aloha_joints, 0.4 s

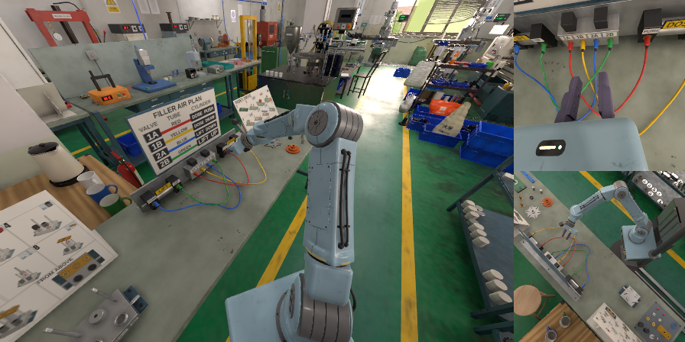R joints 30 39 36 93 -122 -33 -87, 697 62 195, 52 62 -58, 76 -65 -1, 26. Torso joints 496. Camera 20 159 642, 71 -23 -66, -31 -95 0
[0.519, 0.674, 0.635, 1.631, -2.132, -0.578, -1.513, 0.37, 0.496]

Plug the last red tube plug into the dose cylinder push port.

[0.561, 0.628, 0.670, 1.689, -2.103, -0.603, -1.535, 0.37, 0.496]
